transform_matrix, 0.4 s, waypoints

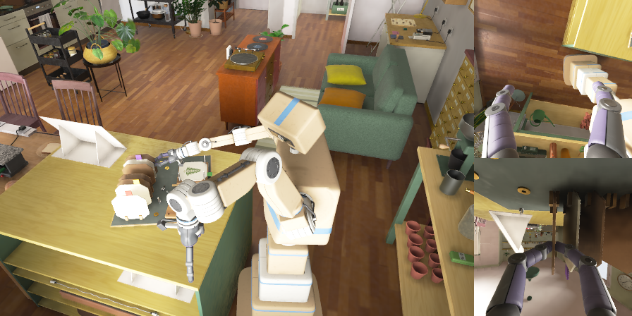R 710 -374 116, 93 9 -34, -10 100 0, 0, tips 0 -6 145, 0 8 146. L 340 425 442, 0 0 -100, 0 -100 0, 126, tips 0 75 146, 0 -74 147. Base. Camera 182 969 1241, 4 -78 -63, -100 -4 -1
right matrix: -0.342 -0.097 0.935 0.710 -0.029 0.995 0.092 -0.374 -0.939 0.004 -0.343 0.116; gripper: 0.000; thumb: 0.000 -0.006 0.145; index: 0.000 0.008 0.146
left matrix: 1.000 0.000 -0.002 0.340 0.000 -1.000 -0.001 0.425 -0.002 0.001 -1.000 0.442; gripper: 0.126; thumb: 0.000 0.075 0.146; index: 0.000 -0.074 0.147
base: 0.000 0.000 0.000

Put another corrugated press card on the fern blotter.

right matrix: -0.345 -0.097 0.933 0.674 -0.036 0.995 0.090 -0.377 -0.938 -0.003 -0.347 0.186; thumb: 0.000 0.019 0.129; index: 0.000 -0.029 0.120
left matrix: 1.000 0.000 -0.001 0.339 0.000 -1.000 -0.001 0.425 -0.001 0.001 -1.000 0.442
